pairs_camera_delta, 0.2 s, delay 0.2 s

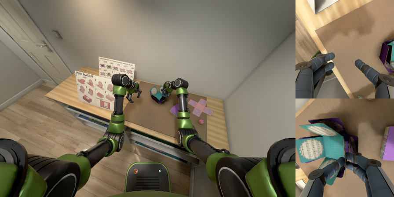R 151 -36 894, -13 48 87, 72 65 -25, 0, tips 0 -6 145, 12 8 146, -12 6 146. L -99 0 759, 0 62 79, 76 -51 40, 44, tips 0 31 145, 12 -30 147, -12 -30 146. Base. Head 0 52. Camera 807, 0 -62 -79

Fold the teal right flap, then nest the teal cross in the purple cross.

R: position x=-18 y=+4 z=+35 rotation rx=-14.6 ry=+11.1 rz=-8.7 grip=+1 thumb thumb_x=+0 thumb_y=+10 thumb_z=-5 index index_x=+0 index_y=-8 index_z=-4 middle middle_x=+0 middle_y=-10 middle_z=-5 | L: position x=+0 y=+0 z=+0 grip=-1 thumb thumb_x=+0 thumb_y=+0 thumb_z=+0 index index_x=+0 index_y=+0 index_z=+0 middle middle_x=+0 middle_y=+0 middle_z=+0 | base forward=+0 left=+0 turn_left=+0.0
